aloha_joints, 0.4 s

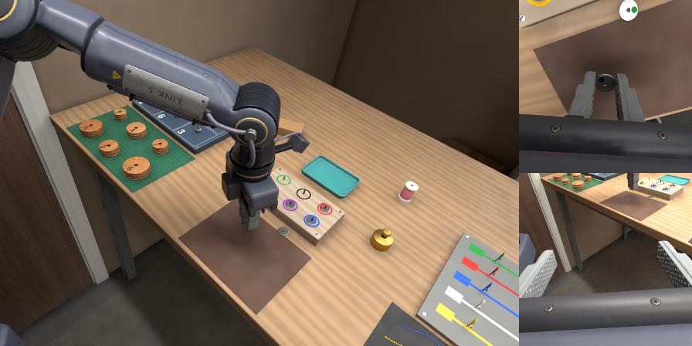R joints -1 37 -4 92 56 81 52, 463 -26 147, -20 94 -26, 98 22 2, 110. L joints 57 29 48 85 135 -70 30, 464 447 55, 6 3 -100, 51 -86 0, 21. Torso joints 386. Camera 471 54 536, 0 73 -69, 99 11 12
[1.000, 0.513, 0.844, 1.491, 2.360, -1.227, 0.525, 0.19, -0.022, 0.643, -0.065, 1.601, 0.970, 1.415, 0.915, 1.00, 0.386]

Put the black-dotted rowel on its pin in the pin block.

[0.859, 0.714, 0.781, 1.057, 2.290, -1.403, 0.399, 0.12, -0.022, 0.643, -0.065, 1.602, 0.970, 1.416, 0.915, 1.00, 0.386]
